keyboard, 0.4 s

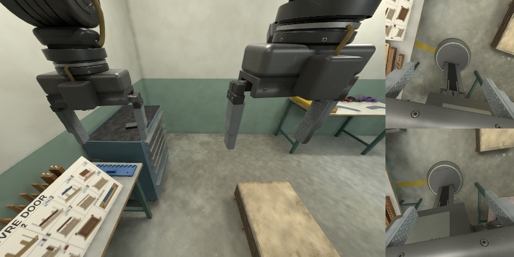R 116 123 158, 0 100 0, 99 0 11, 110. L -163 158 211, 0 100 0, 99 0 11, 110. Base. Camera 776, 0 56 83, 100 0 0

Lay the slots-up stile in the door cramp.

L> s1 B 13 1 6.6
